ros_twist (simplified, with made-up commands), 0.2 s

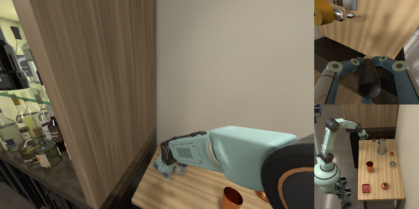R 482 167 202, 39 12 -91, -76 60 -25, 20, tips 0 -15 146, 16 10 146, -17 10 146. Camera 66 207 727, 94 -3 -34, -3 -100 0

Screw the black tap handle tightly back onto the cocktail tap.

twist: {linear: {x: 0.102, y: -0.134, z: 0.206}, angular: {x: -0.44, y: -0.13, z: 0.67}}
gripper: {position: 0.005}
thumb: {thumb_x: 0.000, thumb_y: 0.000, thumb_z: 0.000}
index: {index_x: 0.000, index_y: 0.000, index_z: 0.000}
middle: {middle_x: 0.000, middle_y: 0.000, middle_z: 0.000}
